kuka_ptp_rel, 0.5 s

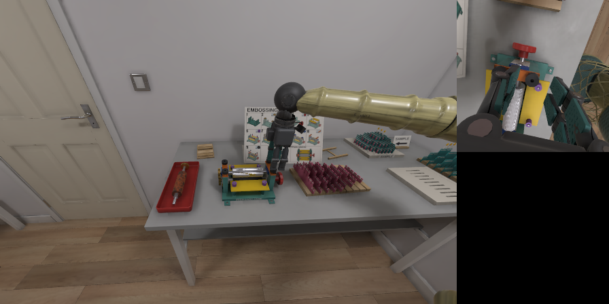R joints 123 54 76 120 113 92 159, 593 -200 166, 0 0 -100, -100 7 0, 50. Torso joints 463. Base. Camera 139 -4 511, 83 -3 -55, -4 -100 0

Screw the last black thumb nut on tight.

PTP_REL {A1 1.14, A2 5.73, A3 7.35, A4 -0.05, A5 3.41, A6 9.08, A7 -45.43}
GRIP(111.6)
SET_torso({t1 -0.9})
